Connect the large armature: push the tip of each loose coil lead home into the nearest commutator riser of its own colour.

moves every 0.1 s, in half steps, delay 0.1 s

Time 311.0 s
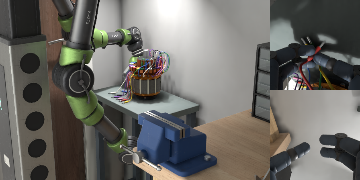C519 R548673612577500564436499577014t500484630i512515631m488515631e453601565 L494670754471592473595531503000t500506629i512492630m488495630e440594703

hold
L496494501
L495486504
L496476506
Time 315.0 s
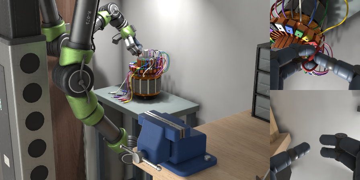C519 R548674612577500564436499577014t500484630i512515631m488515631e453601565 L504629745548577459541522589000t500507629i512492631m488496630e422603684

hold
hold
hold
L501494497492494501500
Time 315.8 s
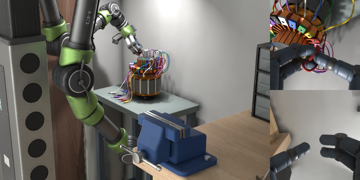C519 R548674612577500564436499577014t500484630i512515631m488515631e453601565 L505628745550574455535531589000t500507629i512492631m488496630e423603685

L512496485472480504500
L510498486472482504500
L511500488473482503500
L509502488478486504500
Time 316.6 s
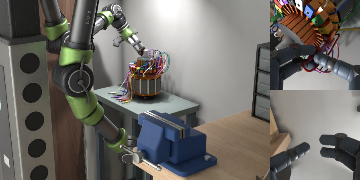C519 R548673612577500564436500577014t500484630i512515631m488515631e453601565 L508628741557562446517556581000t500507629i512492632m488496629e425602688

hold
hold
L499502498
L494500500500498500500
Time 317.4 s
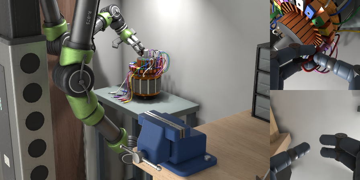C519 R548674612577500564436499577014t500484630i512515631m488515631e453602565 L508628742563559449512557581000t500507629i512492632m488496630e423603687

L497504499494470489500
L497504499495474491500
L497502499
L497500499499492496500
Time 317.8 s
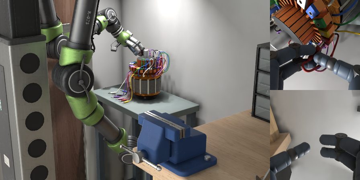C519 R548673612577500564436500577014t500484630i512515631m488515631e453601565 L507629742574554459501559580000t500507629i512492632m488496630e419604681

hold
hold
hold
L501498496
hold
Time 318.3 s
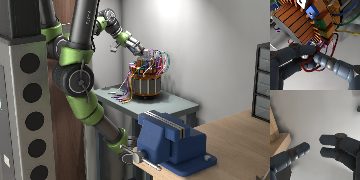C519 R548674612577500564436500577014t500484630i512515631m488515631e453602565 L507629742575553461500560580000t500507629i512492632m488496630e418604679

L503500497
L501500497
hold
L497502499
L497504499
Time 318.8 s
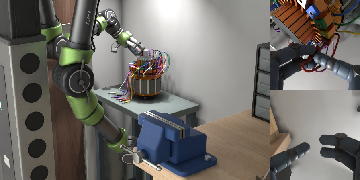C519 R548674612577500564436499577014t500484630i512515631m488515631e453602565 L508629742575553461500560580000t500507629i512492632m488496630e418604679

L497504499
L499502498
hold
L499500498
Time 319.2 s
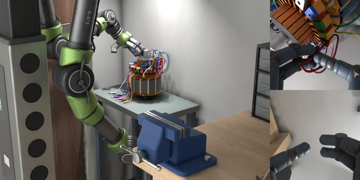C519 R548674612577500564436500577014t500484630i512515631m488515631e453601565 L508630742575553461500560580000t500507629i512492632m488496630e418604679

hold
hold
L499500498499498496500
L499502498499496492500
L499502498497492484500
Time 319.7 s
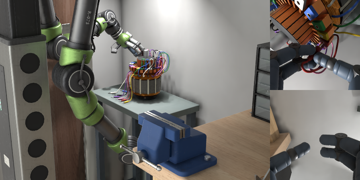C519 R548674612577500564436499577014t500484630i512515631m488515631e453601565 L508630742575553461500560580000t500507629i512492632m488496630e418605679

L499502498495490480500
L499502498493488475500
L499504498493488475500t500496497i500506497m500502499
L501504497493488473500t500495497m500503499
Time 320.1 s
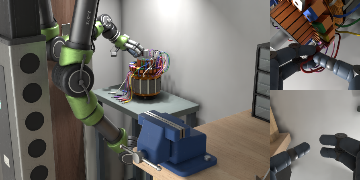C519 R548673612577500564436500577014t500484630i512515631m488515631e453601565 L508630742583542464503562578000t500506629i512492631m488496630e416605676

L502504499495488474500
L502504499496488476500
L502504499495490480500
L501504497495494487500
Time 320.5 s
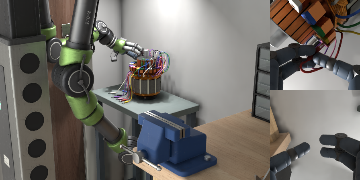C519 R548673612577500564436500577014t500484630i512515631m488515631e453601565 L508630742591528469507564576000t500506628i512492631m488495631e413605672

L503504497
hold
hold
hold
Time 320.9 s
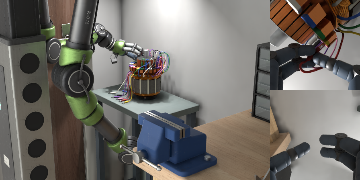C519 R548673612577500564436500577014t500484630i512515631m488515631e453601565 L508630742592524470508565575000t500505628i512492630m488495631e412605671

L501502497502502506500
L499500498501504510500
L501500497503504514500
L504500499503506514500
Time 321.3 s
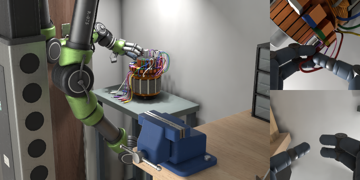C519 R548673612577500564436500577014t500484630i512515631m488515631e453602565 L508630742591527469506565576000t500506628i512492631m488495631e412605671

L504502499501504510500
hold
L501506497
hold
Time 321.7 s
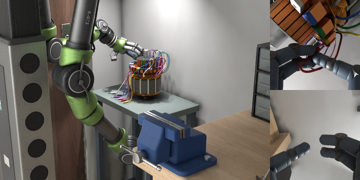C519 R548673612577500564436500577014t500484630i512515631m488515631e453601565 L508630742589532468504565576000t500505628i512492631m488495631e413605672

L501508497
hold
hold
hold
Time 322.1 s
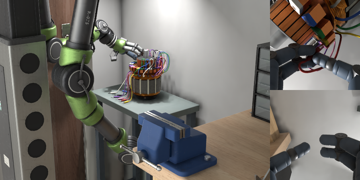C519 R548673612577500564436499577014t500484630i512515631m488515631e453601565 L508631742589532468504565576000t500505628i512492631m488495631e413605672

L499502498
L496500499
hold
hold
L499502498
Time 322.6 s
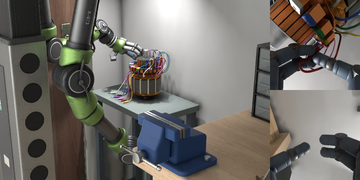C519 R548673612577500564436499577014t500484630i512515631m488515631e453602565 L507630742589532468504565576000t500505628i512492631m488495631e413605672

L499504498
L499508498
hold
L499508498
L499508498
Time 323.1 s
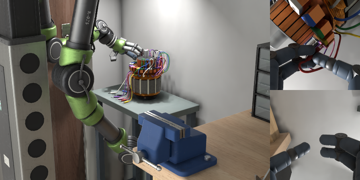C519 R548673612577500564436499577014t500484630i512515631m488515631e453601565 L507631742589532468504565576000t500505628i512491631m488496630e413605672

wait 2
Lt500492495i500511495m500506496
Lt500487489i500515491m500511492
L499510498t500484487i500518490m500513491
L497512499
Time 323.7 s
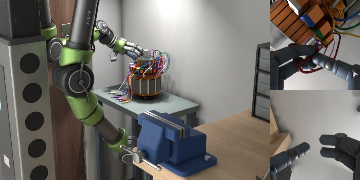C519 R548673612577500564436499577014t500484630i512515631m488515631e453602565 L507631742589532468504565576000t500504627i512491630m488498629e413605672

L497514497m500510493
L497516497
hold
hold
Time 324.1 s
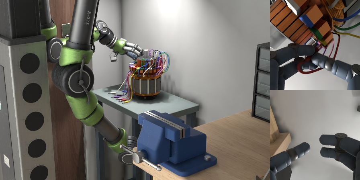C519 R548673612577500564436499577014t500484630i512515631m488515631e453601565 L508631742589532468505564576000t500503627i512491630m488499628e413605672

hold
hold
L499514498
hold
L501514497
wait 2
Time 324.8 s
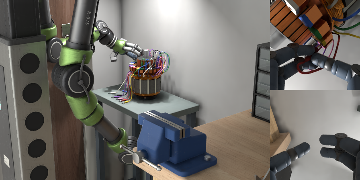C519 R548673612577500564436499577014t500484630i512515631m488515631e453602565 L508631742589532468504564576000t500503627i512491630m488499628e413605673

L499514498
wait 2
L497510499
L497506497
L497504499502502506500
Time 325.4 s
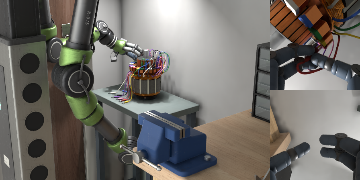C519 R548673612577500564436499577014t500484630i512515631m488515631e453601565 L508631742589532468504565576000t500503627i512491630m488499628e414605673

L499504498501506510500
L501504497502508516500
L502504499500508519500
L502506499500508519500
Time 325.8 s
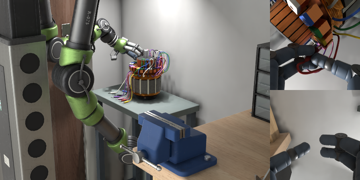C519 R548673612577500564436499577014t500484630i512515631m488515631e453602565 L508631742587537466503564577000t500503627i512491630m488499628e414605674

L502506499500506517500
hold
L499504498
hold
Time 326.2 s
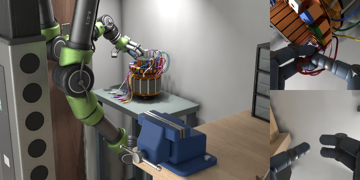C519 R548673612577500564436499577014t500484630i512515631m488515631e453602565 L508632742581545463499564577000t500503627i512491630m488499628e417605677

hold
L499506498500502500500t500482484i500522487m500513491
L501510497t500482483m500514490
L502514499i500523486
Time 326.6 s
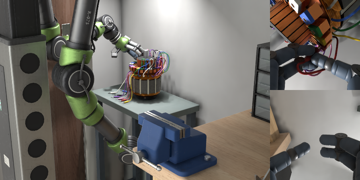C519 R548673612577500564436499577014t500484630i512515631m488515631e453601565 L509632742581545463500564577000t500503627i512491630m488500628e417605677

L502516499t500482483
L501516497
hold
L499514498
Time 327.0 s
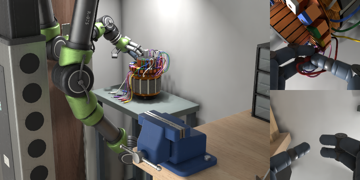C519 R548673612577500564436499577014t500484630i512515631m488515631e453601565 L509633742581545463500564577000t500502626i512491630m488500628e417605678

hold
hold
hold
hold
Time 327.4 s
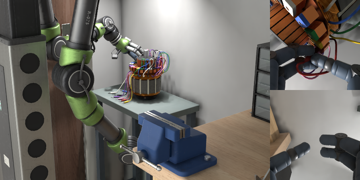C519 R548673612577500564436499577014t500484630i512515631m488515631e453602565 L509634742581545462500564577000t500502626i512491630m488500628e417605678

L500510500
L502514499
hold
hold
hold
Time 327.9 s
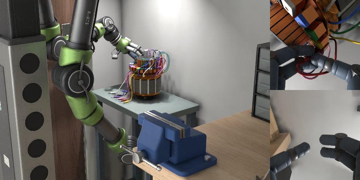C519 R548673612577500564436499577014t500484630i512515631m488515631e453601565 L509634742581545462500564577000t500502626i512491630m488500628e417605678

L497506499t500483485i500522488
L497500499t500484486i500521489m500512492
L496498499t500491492i500514493m500504496
L496496499t500507500i500499499m500490501
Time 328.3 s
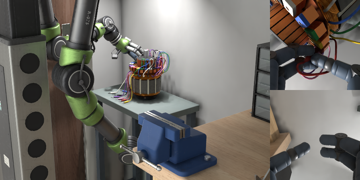C519 R548674612577500564436499577014t500484630i512515631m488515631e453602565 L509634742581545462500564577000t500503626i512491630m488500628e417605678

L493494498t500519502i500488500m500483502
L493492498t500521503i500486500m500480502
L493488498t500514503i500487501m500478503
L490488497i500494501m500483502
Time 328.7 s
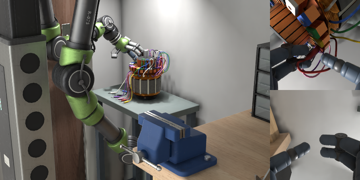C519 R548673612577500564436500577014t500484630i512515631m488515631e453602565 L508633742581545462500564576021t500520629i512480630m488485629e417605677

L491488499i500499501m500489501
L491490499i500501500m500500501
L494492500m500505500
L494494500
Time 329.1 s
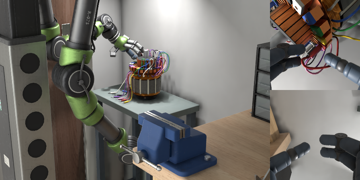C519 R548673612577500564436499577014t500484630i512515631m488515631e453601565 L507631742581545462500564577031t500523630i512477631m488473631e416605677

hold
hold
hold
L492494496
L487488494
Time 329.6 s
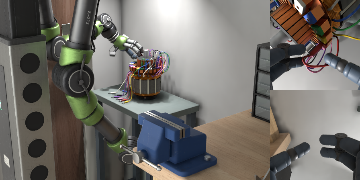C519 R548673612577500564436499577014t500484630i512515631m488515631e453601565 L506631742581545462500564577029t500523630i512478631m488477631e416605677

L475480490
L470474487504502501500
L472478493522508501500
L482486498540514501500t500496500i500504500m500505500
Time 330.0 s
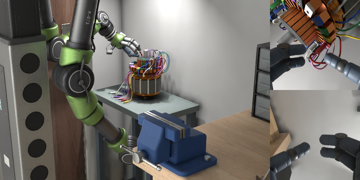C519 R548673612577500564436500577014t500484630i512515631m488515631e453601565 L502627741581546463500563578029t500523630i512478631m488477631e415605675

L489492504555518500500t500495500i500505500
L491494505559520500500t500495500i500505500m500505500
L490496508562520501500t500498500i500502500m500502500
L490496508562518501500t500495497i500504498m500504498
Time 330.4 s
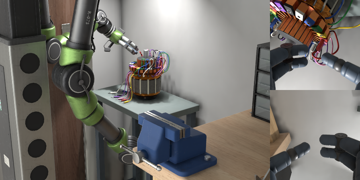C519 R548674612577500564436499577014t500484630i512515631m488515631e453601565 L500626742577557470509536593019t500518630i512482631m488482631e412605670

L492498507564516501500t500498500i500503500m500503500
L492498507563516499500t500495497i500504498m500504498
L493502509563514497500t500501502i500501501m500501501
L491502512563512497500t500501501
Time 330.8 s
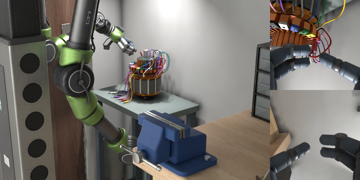C519 R548673612577500564436499577014t500484630i512515631m488515631e453602565 L499626744574565486519499598012t500514628i512486629m488486630e408605664

L490506514564506496500m500499501
L488506515564504496500
L486510515565498498500
L485512518565494503500
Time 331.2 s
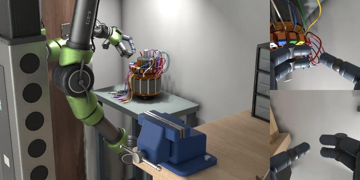C519 R548673612577500564436499577014t500484630i512515631m488515631e453601565 L498627747575565507524463590014t500516629i512485631m488485631e403604657

L482516521562488508500
L482518521558484509500
L480526522556478514500
L480536520553474519500
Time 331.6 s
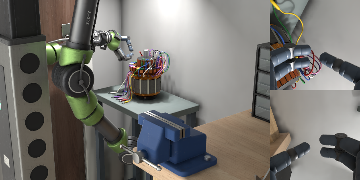C519 R548673612577500564436499577014t500484630i512515631m488515631e453601565 L495630751571560536520433572014t500516629i512485631m488485631e398603652

L480544516547470524500
L481548513536466530500
L483548512522466532500
L486546509506466534500
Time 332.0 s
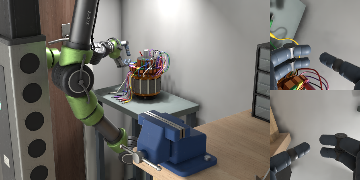C519 R548673612577500564436499577014t500484630i512515631m488515631e453601565 L491637754554556562520419556014t500516629i512485631m488485631e394603653

L489540506488468532500
L495536504473472533500
L498532501461476533500
L502530499452482532500
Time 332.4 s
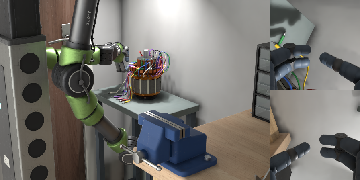C519 R548673612577500564436499577014t500484630i512515631m488515631e453601565 L489644756530569566523427565014t500516629i512485631m488485631e397604659

L504526499446488532500
L506522498443494531500
L508518497440502528500
L509516495439508526500
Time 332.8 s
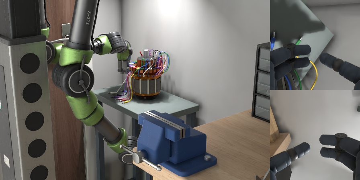C519 R548674612577500564436499577014t500484630i512515631m488515631e453601565 L489650756511590543529456585014t500516629i512485631m488485631e407605665

L509516495438512524500
L509518495440516523500
L511514494440520521500
L511510494442524516500
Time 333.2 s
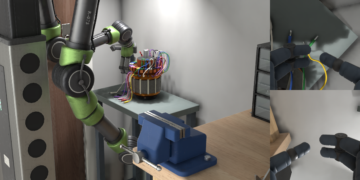C519 R548674612577500564436499577014t500484630i512515631m488515631e453601565 L491653754498600508539493592014t500516629i512485631m488485631e419605675

L507502495457520511500
hold
hold
hold
